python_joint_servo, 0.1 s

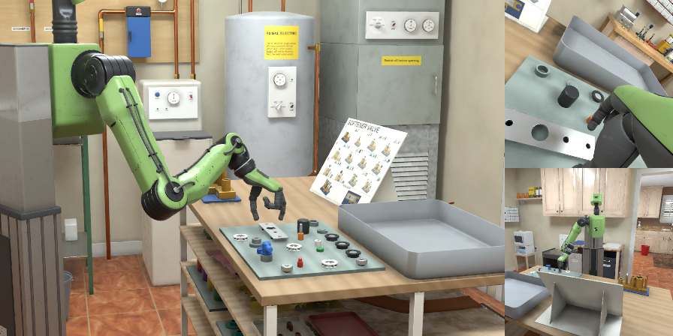R joints 0 31 118 -93 54, 448 -363 892, 1 -3 -100, 68 -73 3, 34, tips 15 13 124, 15 80 126, 7 43 74, -10 40 66. Torso joints 743. Base. Camera -1000 -1754 1401, 69 70 -18, 71 -70 0
arm.servo_j([-0.004, 0.542, 2.057, -1.625, 0.943])
arm.gripper.move(0.034)
arm.move_thumb(0.015, 0.013, 0.124)
arm.move_index(0.015, 0.080, 0.126)
arm.move_middle(0.007, 0.043, 0.074)
arm.move_ring(-0.010, 0.040, 0.066)
torso.move(0.743)
base.move(0.000, 0.000, 0.000)

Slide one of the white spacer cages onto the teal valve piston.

arm.servo_j([-0.106, 0.538, 2.150, -1.610, 0.946])
arm.move_thumb(0.016, 0.013, 0.124)
arm.move_index(0.015, 0.081, 0.126)
base.move(0.000, 0.000, -0.001)
